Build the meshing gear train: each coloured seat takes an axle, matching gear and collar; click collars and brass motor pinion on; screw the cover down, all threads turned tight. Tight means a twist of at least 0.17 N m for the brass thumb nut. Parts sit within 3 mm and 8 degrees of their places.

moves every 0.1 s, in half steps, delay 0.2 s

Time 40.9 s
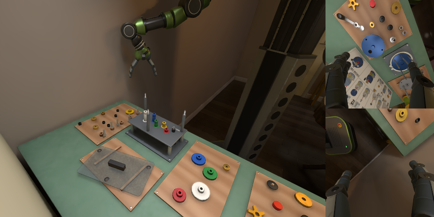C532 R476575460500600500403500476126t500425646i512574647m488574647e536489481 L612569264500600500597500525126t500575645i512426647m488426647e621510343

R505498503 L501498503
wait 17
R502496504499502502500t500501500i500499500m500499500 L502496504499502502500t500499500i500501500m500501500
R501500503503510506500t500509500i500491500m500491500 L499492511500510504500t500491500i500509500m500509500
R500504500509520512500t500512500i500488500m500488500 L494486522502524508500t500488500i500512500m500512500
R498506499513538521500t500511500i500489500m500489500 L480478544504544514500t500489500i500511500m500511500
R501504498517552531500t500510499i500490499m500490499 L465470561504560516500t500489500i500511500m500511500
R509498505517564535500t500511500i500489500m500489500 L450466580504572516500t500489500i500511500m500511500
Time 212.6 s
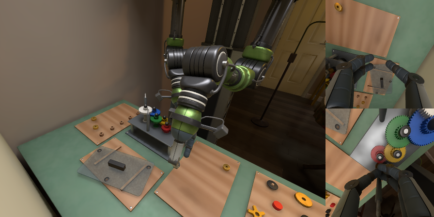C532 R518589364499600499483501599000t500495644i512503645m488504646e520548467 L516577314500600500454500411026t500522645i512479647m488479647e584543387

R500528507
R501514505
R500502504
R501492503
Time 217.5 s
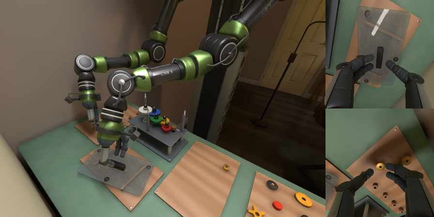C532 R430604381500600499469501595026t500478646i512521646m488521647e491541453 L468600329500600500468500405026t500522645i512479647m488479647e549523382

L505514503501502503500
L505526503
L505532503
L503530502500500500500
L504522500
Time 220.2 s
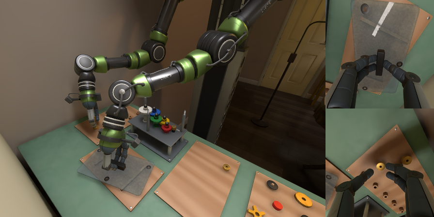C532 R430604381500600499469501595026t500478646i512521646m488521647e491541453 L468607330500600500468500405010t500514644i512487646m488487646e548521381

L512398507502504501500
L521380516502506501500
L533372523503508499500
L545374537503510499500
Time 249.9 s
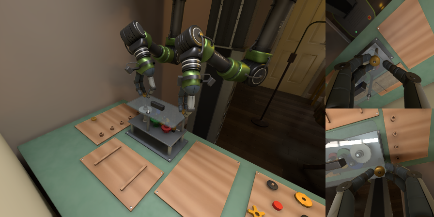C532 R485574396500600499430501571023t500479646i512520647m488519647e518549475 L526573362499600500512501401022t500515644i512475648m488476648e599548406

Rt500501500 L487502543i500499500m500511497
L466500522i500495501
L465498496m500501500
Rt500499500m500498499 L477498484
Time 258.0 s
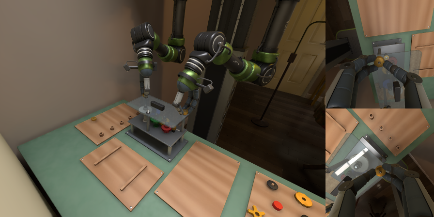C532 R486574395500600499480501598012t500484645i512514646m488512646e523548482 L524574365500600501423501436011t500516643i512484646m488490645e611549411

R506500501500520500500
R506502501500524500500
R506502501500534500500
R506502501500544500500
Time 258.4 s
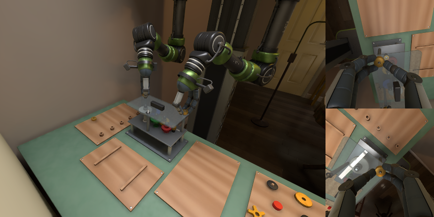C532 R486574395500600500489500599012t500484645i512513646m488513646e524548483 L524574365500600501423500436011t500516643i512484646m488490645e611549411

R506502501500552500500
R505498499500488500500 L504500500500500500500
hold
hold
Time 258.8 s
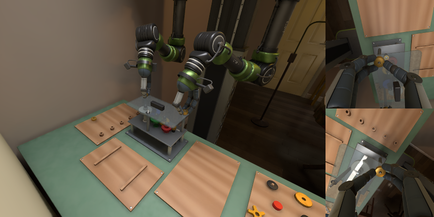C532 R485574395500600500511500599012t500484645i512513646m488513646e524548485 L524574365500600501423500436011t500516643i512484646m488490645e611549411

Li500533481m500520490
R504498500
R504498500499498502500t500517493i500487495m500486495 L503498499499500502500t500485493i500518492m500510495
R503498502499496502500t500501500i500499500m500499500 L502498501500498500500t500499500i500500501m500499500
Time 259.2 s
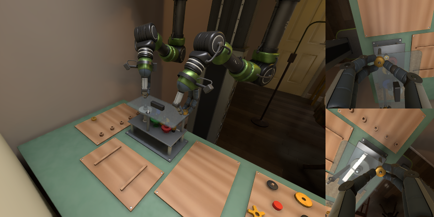C532 R486574395500600500496500600012t500485644i512514646m488513646e524548484 L524574365500600501424501436011t500516643i512485646m488491645e611549411

R503498502499494502500t500499500i500501500m500501500 L501498503500496500500t500501500i500499500m500499500
R502498501498492499500t500498500i500502500m500502500 L501498503500494500500t500502500i500498500m500498500
R502494501t500497499i500503499m500504499 L501490503t500502500i500498500m500498500
R501486503i500503500m500504500 L502474501500496500500
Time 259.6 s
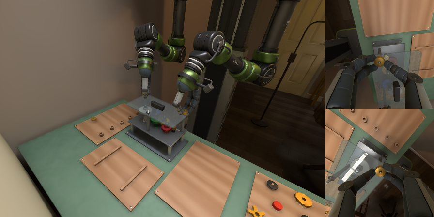C532 R486574395499600500495500600016t500482645i512515646m488515647e524548484 L524574365500600501424501435015t500518644i512483647m488489645e610549411

R501474503500498500500t500498500m500503500 L508458493500492500500i500499500
R502464501t500499500i500501500 L521452480500482500500
R500466500i500502500m500503500 L535456463500470500500t500500501i500498500m500493501
Rt500499501 L545464450500460500500t500501501
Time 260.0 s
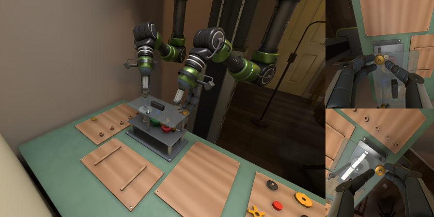C532 R486571395500600499492501600022t500480645i512519646m488519646e523548483 L525570364500600501427501432019t500520644i512481646m488487645e609549410

Rt500498501i500502500 L553472440500454500500t500502501i500498500m500493501
L556478438500452500500t500502501
L558480439500450500500
L558480439498452499500
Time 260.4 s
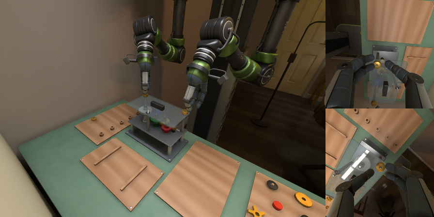C532 R485568395500600499492501600025t500478645i512521646m488521646e523548481 L531564357500600501441501419023t500521645i512479646m488481646e608549409

L553482443499456497500t500501500m500499500
L543486453498466499500
L531490467498476499500
hold
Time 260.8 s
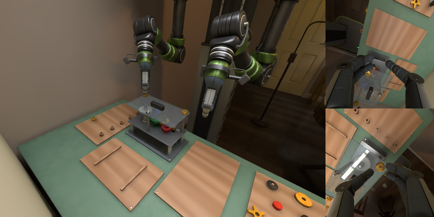C532 R485568395500600499492501600027t500478645i512521646m488521646e523548481 L540561347499600501464501407026t500522645i512479646m488479647e606549408

L508496493
hold
hold
hold
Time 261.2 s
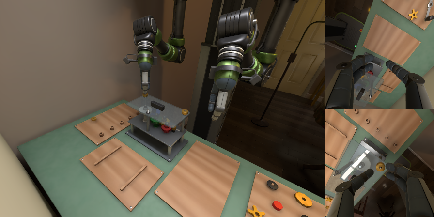C532 R485568395500600499492500600027t500478645i512521646m488521646e523548481 L543560343499600501474500403027t500523645i512479646m488479647e605549407

R489492503500502500500
R471490502500504500500
R438498504501506503500
R408516503501508503500
R387534504
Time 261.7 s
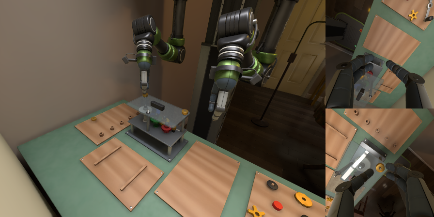C532 R483567395500600499493501600027t500478645i512521646m488521646e522549479 L544560343500600500474500403027t500523645i512479646m488479647e605549407

R378550504502502504500
R378564504502496504500
R381572503501492505500
R384580505501490505500
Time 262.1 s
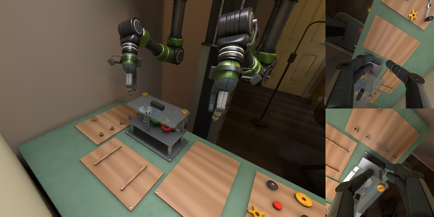C532 R468571395499600500496500600027t500478645i512521646m488521646e518549475 L543560343500600500474500403027t500523645i512479646m488479647e605549407

R389582505502488504500
R390586504502486504500
R390586504502486504500
R392584503501488505500
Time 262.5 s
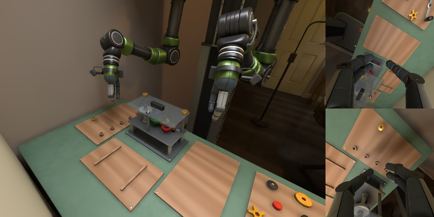C532 R448584396497600502491498600027t500478645i512521646m488521646e511548469 L543560343500600500474500403027t500523645i512479646m488479647e605549407

R399578504501490505500
R415562504
R435544504
R461524503
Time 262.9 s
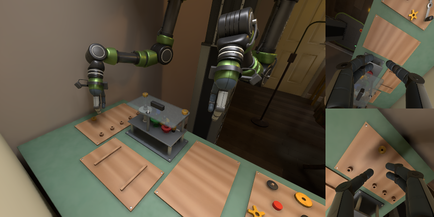C532 R429600396495600503483496598027t500478645i512521646m488521646e498545461 L543560343500600500474500403027t500523645i512479646m488479647e605549407

R483510502502500501500
hold
hold
hold
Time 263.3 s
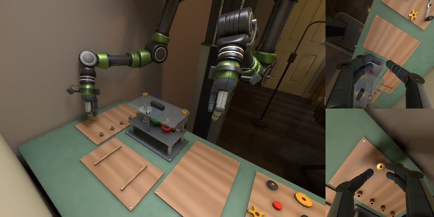C532 R422604396494600503482496598027t500478645i512521646m488521646e494543460 L543560343500600500474500403027t500523645i512479646m488479647e605549407

R502500504
R503502506499502502500
R503508506
R502516504500502500500
R503524502
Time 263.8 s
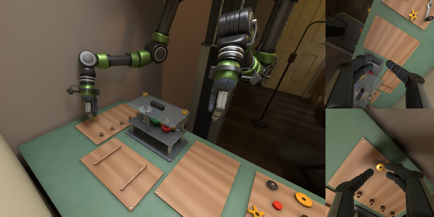C532 R422605397494600504483495598027t500478645i512521646m488521646e495544460 L543560343500600500474500403027t500523645i512479646m488479647e605549407

R502528501
R502526501
R502520501
R502512501
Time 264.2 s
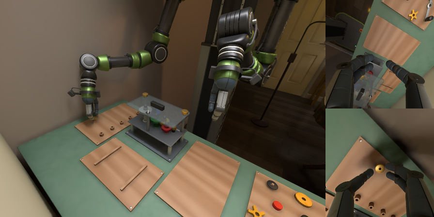C532 R422609397494600504483495599027t500478645i512521646m488521646e494543460 L543560343500600500474500403027t500523645i512479646m488479647e605549407

hold
hold
hold
Rt500504500i500496500m500497500
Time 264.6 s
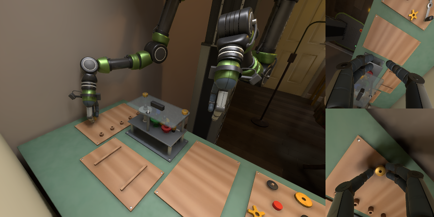C532 R422611397494600504483495598027t500478645i512521646m488521646e494543460 L543560343500600500474500403027t500523645i512479646m488479647e605549407

Rt500505500m500496500
Rt500505500i500496500m500496500
Rt500505500i500496500m500496500
Rt500503500i500496500m500496500
Rt500500499i500501500m500499500
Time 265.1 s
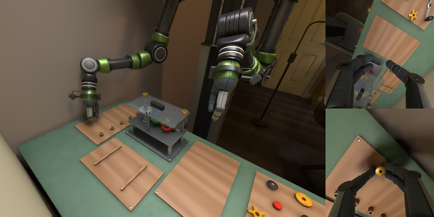C532 R422611397494600504483495598017t500483646i512517647m488517647e494543460 L543560343500600500474500403027t500523645i512479646m488479647e605549407

Rt500505498i500497499m500498499
Rt500509497i500494498m500495498
Rt500512496i500491497m500492497
Rt500510496
Ri500491497m500492497
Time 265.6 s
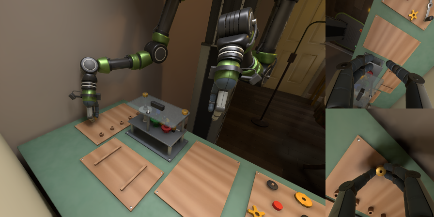C532 R422611397494600504483495598015t500485645i512517647m488517646e494543460 L543560343500600500474500403027t500523645i512479646m488479647e605549407

hold
hold
R504482498
R508464493500496500500
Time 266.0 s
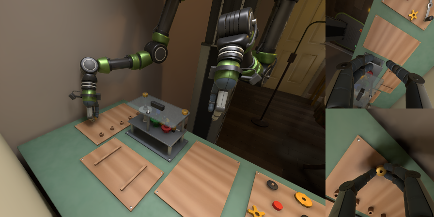C532 R422611397494600504483495598015t500485645i512517647m488516646e494543460 L543560343500600500474500403027t500523645i512479646m488479647e605549407

R524438482500490500500
R544422468500482500500
R561412454500476500500
R575410446500470500500
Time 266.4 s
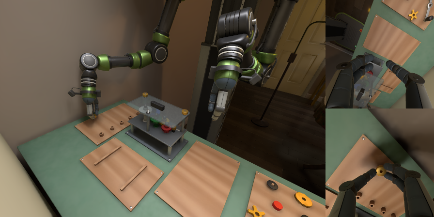C532 R424605395494600504481495598015t500485645i512517647m488516646e495544460 L543560343500600500474500403027t500523645i512479646m488479647e605549407

R585412440501466498500
R592416440501464498500
R597420440501462498500
R600424442501462498500
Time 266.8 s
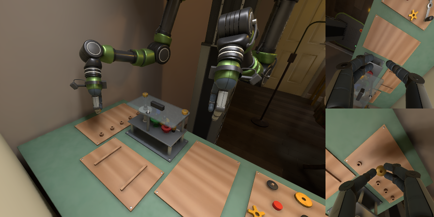C532 R436591387494600503465495593015t500485645i512517647m488516646e498544458 L543560343500600500474500403027t500523645i512479646m488479647e605549407

R605430445501460498500
R609434447501460498500
R614440450501458498500
R618444455501458498500
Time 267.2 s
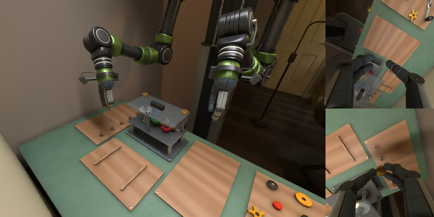C532 R454577376493600502443494582015t500485645i512517647m488516646e501544454 L543560343500600500474500403027t500523645i512479646m488479647e605549407

R622450459501458498500
R623454462499458497500
R623464467499460497500
R618472471501462498500
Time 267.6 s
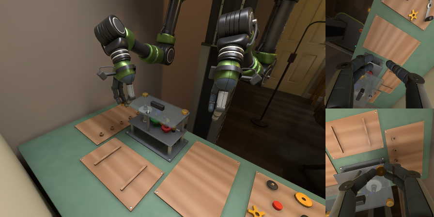C532 R471570369493600501427494568015t500485645i512517647m488516646e503543451 L543560343500600500474500403027t500523645i512479646m488479647e605549407

R597488479501470498500
R571500488501478498500t500508497i500490496
R541506496
L501498503
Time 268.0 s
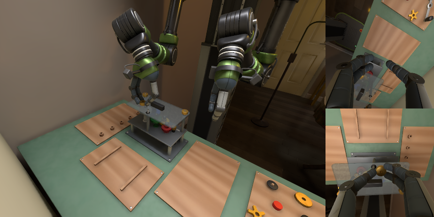C532 R488566364493600500415494553015t500485645i512517647m488516646e507543447 L544560343500600500474500403027t500523645i512479646m488479647e605549407

hold
R502500501
hold
hold
R501504498495500501500
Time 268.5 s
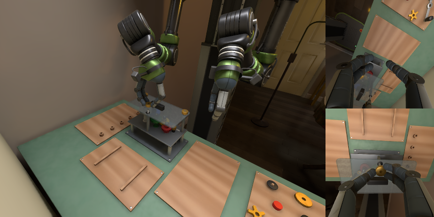C532 R492567364494600500413495549015t500484645i512516646m488516646e509543447 L544560343500600500474500403027t500523645i512479646m488479647e605549407

R499508497488500505500
R499512497
R498512499
R500514500
